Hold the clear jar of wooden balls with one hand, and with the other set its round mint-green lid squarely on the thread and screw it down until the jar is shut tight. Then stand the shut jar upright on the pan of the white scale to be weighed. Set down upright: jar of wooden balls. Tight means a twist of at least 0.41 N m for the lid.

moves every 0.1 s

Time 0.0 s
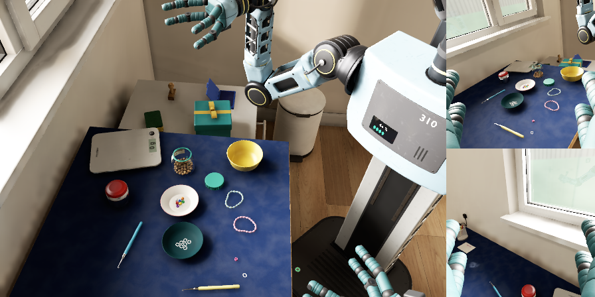C548 R479613446417507444445505583112t519434631i519566631m481566631r481434631e533685480 L550660320438507578577523559112t519566631i519434631m481434631r481566631e651680305

R501499500t500501500i500499500m500499500r500501500 L501499500
R501503498503498498500t500512500i500488500m500488500r500512500
R501508494507496496500
R501521487514492492500t500511500i500489500m500489500r500511500 L501500501
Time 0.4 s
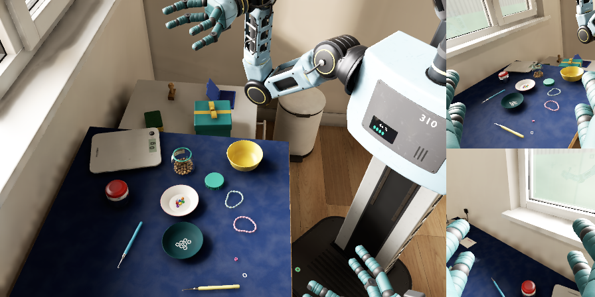C548 R479615445419512443443503582095t519445631i519556632m481556632r481444632e533684481 L550660320438507578577522559112t519566631i519434631m481434631r481566631e651680305

R502537481521487487500t500501500i500497500m500497500r500503500
R505554478525484484500t500511501i500484501m500484501r500516501
R508567480524483484500t500504501i500494501m500494501r500506501
R512575484520484486500t500513501i500481501m500481501r500519501
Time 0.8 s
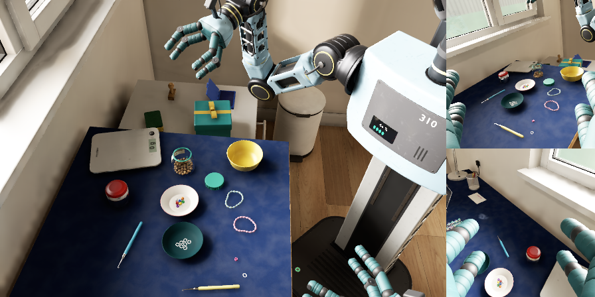C548 R480634438434540437429493570077t519452632i519546633m481546633r481454633e535683485 L550660320438507578577522559112t519566631i519434631m481434631r481566631e651680305

R514578487516486488500t500502499i500497499m500497499r500503499e541524502
R516579490513487489500t500496498i500507498m500507498r500493498e550523506
R517580492512488490500i500511498m500511498
R518580494510489490500t500494499r500491499
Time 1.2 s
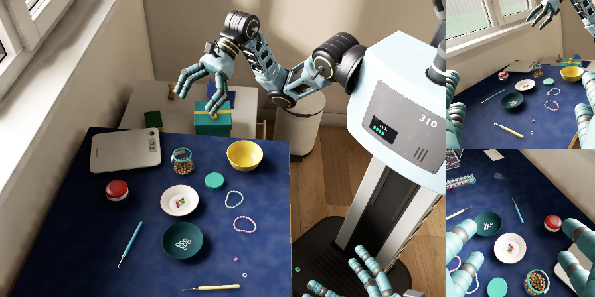C548 R485661434449557435419493558082t519450631i519548631m481548631r481451631e551692486 L550660321438507578578523559112t519566631i519434631m481434631r481566631e651680305

R518580495509490491500
R518581495508491492500
R518581496507491492500e551507494
R518579497507492493500e546504494
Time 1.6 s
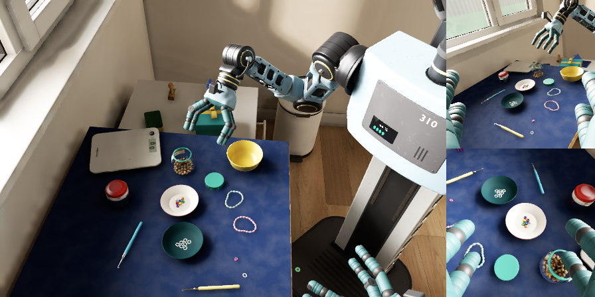C548 R491689432462567436412496548086t519449631i519550631m481550631r481449631e569696485 L550660320438507578577523559112t519566631i519434631m481434631r481566631e651680305

R518576498506492493500e539501495
R516565498505493494500e530499497
R513551499504495495500e520499498
R509532500503497497500
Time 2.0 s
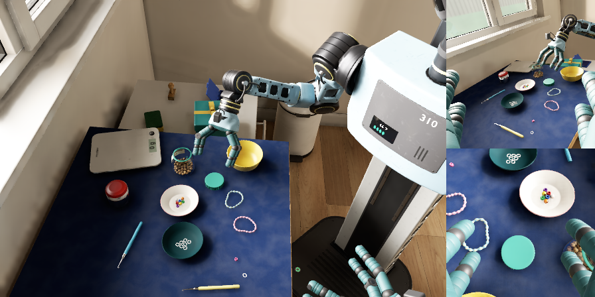C548 R496710431471572437409499541086t519449631i519550631m481550631r481449631e581696483 L550660320438507578577523559112t519566631i519434631m481434631r481566631e651680305

R505517500
hold
hold
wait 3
R501499501
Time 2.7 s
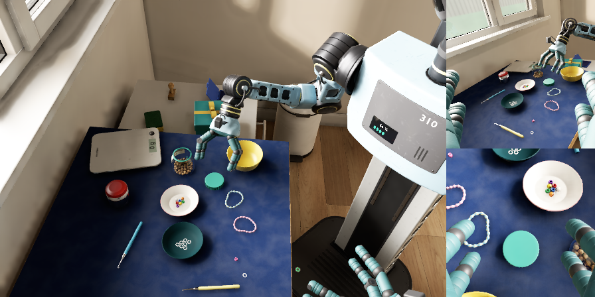C548 R496713431472573438409500541086t519449631i519550631m481550631r481449631e582696483 L550660320438507578577522559112t519566631i519434631m481434631r481566631e651680305

R501498501
hold
hold
hold
R499506499t500506500i500494500m500494500r500505500
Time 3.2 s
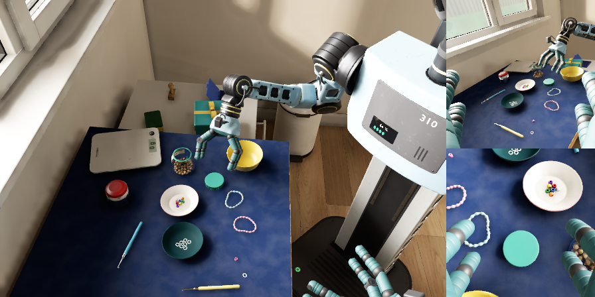C548 R496712431472573438409500541086t519449631i519550631m481550631r481449631e582696483 L550660320438507578577522559112t519566631i519434631m481434631r481566631e651680305

R498513496
R496523492t500506500
R495531490t500505500i500495500m500495500r500505500
R496532490r500505500e501505490
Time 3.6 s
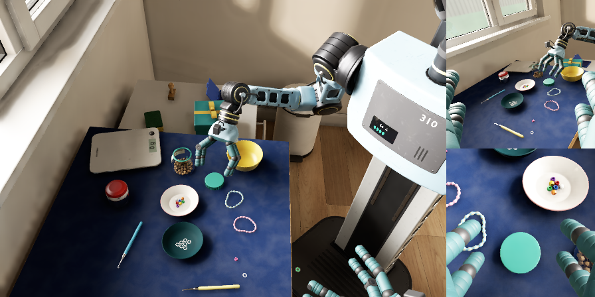C548 R495719429472573438409500540073t519455631i519545631m481545631r481454631e582697482 L550660320438507578577522559112t519566631i519434631m481434631r481566631e651680305

R497528492t500506500i500490500m500490500r500509500e502504490
R499522495t500501500i500499500m500499500r500502500
R500517498
R501511500i500503500m500503500
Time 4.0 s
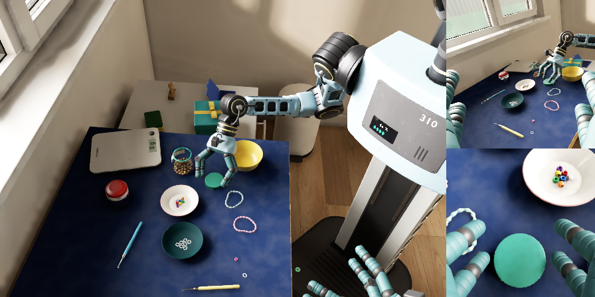C548 R494727427472573438409500540066t519459631i519540631m481540631r481459631e583698479 L550660320438507578577523559112t519566631i519434631m481434631r481566631e651680305

Rr500499500
hold
hold
hold
R500500501t500511500i500489500m500489500r500511500
